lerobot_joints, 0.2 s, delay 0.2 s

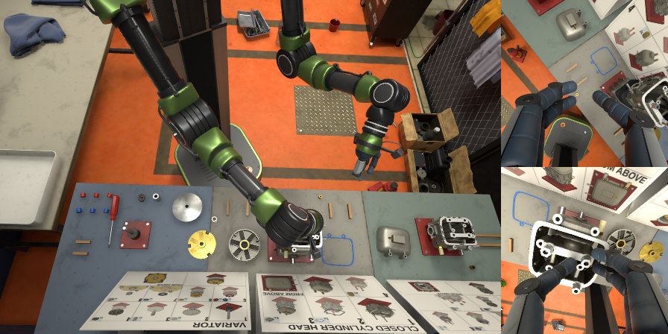R joints -12 37 62 37 -85 110, 681 -28 249, 1 -1 -100, -12 -99 1, 20, tips 0 -19 145, 12 18 146, -12 18 146. L joints 9 14 105 42 -89 104, 626 229 313, 37 1 -93, 32 -94 12, 21, tips 0 20 146, 12 -18 146, -12 -18 146. Torso joints 791. Base. Camera 740 -253 1080, -34 23 -91, 48 88 4
{"right_j1.pos": -12.0, "right_j2.pos": 37.1, "right_j3.pos": 62.3, "right_j4.pos": 36.9, "right_j5.pos": -85.0, "right_j6.pos": 110.1, "right_grip.pos": 16, "right_thumb_x.pos": 0.0, "right_thumb_y.pos": -19.5, "right_thumb_z.pos": 145.3, "right_index_x.pos": 11.5, "right_index_y.pos": 17.9, "right_index_z.pos": 146.5, "right_middle_x.pos": -11.5, "right_middle_y.pos": 17.8, "right_middle_z.pos": 146.5, "left_j1.pos": 9.5, "left_j2.pos": 13.9, "left_j3.pos": 105.5, "left_j4.pos": 42.2, "left_j5.pos": -88.7, "left_j6.pos": 103.8, "left_grip.pos": 17, "left_thumb_x.pos": 0.0, "left_thumb_y.pos": 19.8, "left_thumb_z.pos": 145.6, "left_index_x.pos": 11.5, "left_index_y.pos": -18.5, "left_index_z.pos": 146.3, "left_middle_x.pos": -11.5, "left_middle_y.pos": -18.0, "left_middle_z.pos": 146.3, "t1.pos": 791.2, "forward.pos": 0.0, "left.pos": 0.0, "turn_left.pos": 0.0}

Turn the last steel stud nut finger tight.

{"right_j1.pos": -12.3, "right_j2.pos": 51.1, "right_j3.pos": 36.8, "right_j4.pos": 35.5, "right_j5.pos": -106.8, "right_j6.pos": 64.2, "right_grip.pos": 16, "right_thumb_x.pos": 0.0, "right_thumb_y.pos": -19.4, "right_thumb_z.pos": 145.1, "right_index_x.pos": 11.5, "right_index_y.pos": 17.7, "right_index_z.pos": 146.8, "right_middle_x.pos": -11.5, "right_middle_y.pos": 17.7, "right_middle_z.pos": 146.5, "left_j1.pos": 9.5, "left_j2.pos": 13.8, "left_j3.pos": 105.6, "left_j4.pos": 42.2, "left_j5.pos": -88.7, "left_j6.pos": 103.9, "left_grip.pos": 17, "left_thumb_x.pos": 0.0, "left_thumb_y.pos": 19.2, "left_thumb_z.pos": 144.9, "left_index_x.pos": 11.5, "left_index_y.pos": -18.5, "left_index_z.pos": 146.4, "left_middle_x.pos": -11.5, "left_middle_y.pos": -18.1, "left_middle_z.pos": 146.9, "t1.pos": 791.2, "forward.pos": -0.1, "left.pos": -0.1, "turn_left.pos": 0.0}
